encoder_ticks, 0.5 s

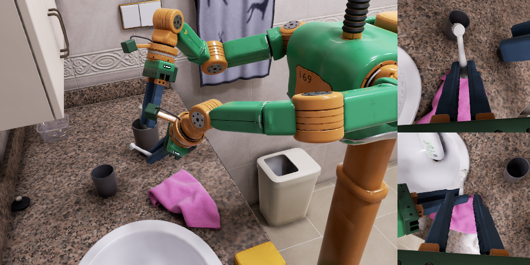R joints 73 20 -31 81 -122 105 27, 499 -96 241, 39 34 -86, 24 -94 -26, 28. L joints 101 15 -113 78 -83 27 44, 505 -67 162, 43 -57 -70, -44 -81 39, 11. Torso joints 866. Camera 580 569 642, -24 -80 -56, -95 32 -5
2882,2280,1696,2968,660,3242,2360,28,3201,2218,757,2939,1105,2359,2553,11,866

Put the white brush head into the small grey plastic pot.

2925,2262,1648,2862,703,3207,2334,28,3201,2219,758,2939,1107,2360,2551,0,866
